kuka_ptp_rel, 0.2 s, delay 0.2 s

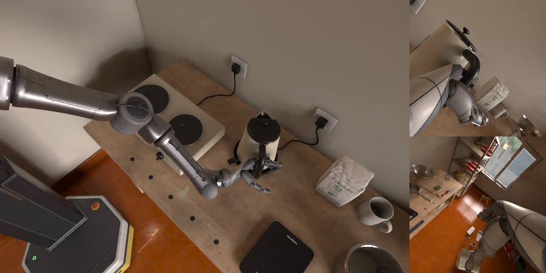R joints 113 34 -71 68 -100 87 -122, 673 56 1481, 0 0 -100, 100 0 0, 104, tips 9 -10 133, 25 112 135, 7 113 135, -11 113 131. L joints 27 48 -49 47 139 57 34, 646 729 940, 95 29 -11, 29 -95 -7, 82, tips 11 -6 134, 25 -111 135, 6 -97 135, -11 -99 131. Torso joints 927. Camera 723 327 1790, -37 37 -85, 73 69 -1

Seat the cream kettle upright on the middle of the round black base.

R: PTP_REL {A1 0.15, A2 -0.03, A3 0.04, A4 -0.06, A5 0.06, A6 0.12, A7 -0.02}
L: PTP_REL {A1 -3.28, A2 -0.44, A3 8.67, A4 5.99, A5 2.45, A6 6.43, A7 -8.22}
L: GRIP(68.4)
L: SET_thumb({thumb_x 0.0, thumb_y -4.8, thumb_z 0.0})
L: SET_index({index_x -0.1, index_y 3.3, index_z 1.1})
L: SET_middle({middle_x 1.0, middle_y 0.7, middle_z 0.0})
L: SET_ring({ring_x 0.0, ring_y -3.1, ring_z 0.0})
SET_torso({t1 -1.3})
